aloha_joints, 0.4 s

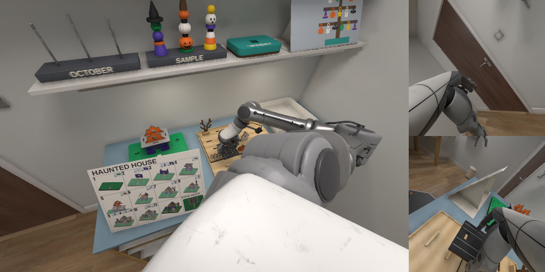R joints -42 57 25 119 90 -67 -58, 255 -556 937, -5 -6 -100, 63 78 -8, 53, tips 11 4 134, 16 97 136, 7 49 68, -11 46 61. L joints -10 52 -20 132 -7 -50 57, 520 354 1042, 46 0 -89, -89 0 -46, 104, tips 9 10 133, 25 -112 135, 6 -113 135, -11 -113 131. Torso joints 872. Base. Head -58 47. Camera 93 -69 1571, 36 -58 -73, -85 -53 0
[-0.177, 0.905, -0.346, 2.306, -0.128, -0.867, 1.000, 1.00, 0.009, 0.010, 0.133, 0.025, -0.112, 0.135, 0.006, -0.113, 0.135, -0.011, -0.113, 0.131, -0.730, 0.987, 0.443, 2.073, 1.571, -1.167, -1.014, 0.51, 0.011, 0.004, 0.134, 0.016, 0.097, 0.136, 0.007, 0.049, 0.068, -0.011, 0.046, 0.061, 0.872, 0.000, 0.000, 0.000, -1.014, 0.821]

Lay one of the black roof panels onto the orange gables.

[-0.177, 0.905, -0.346, 2.305, -0.127, -0.865, 1.001, 1.00, 0.009, 0.010, 0.133, 0.025, -0.112, 0.135, 0.006, -0.113, 0.135, -0.011, -0.113, 0.131, -0.464, 1.078, 0.167, 2.173, 1.309, -1.180, -0.627, 0.36, 0.011, 0.019, 0.134, 0.017, 0.083, 0.136, 0.007, 0.049, 0.068, -0.011, 0.045, 0.061, 0.872, 0.000, 0.000, 0.000, -1.013, 0.821]
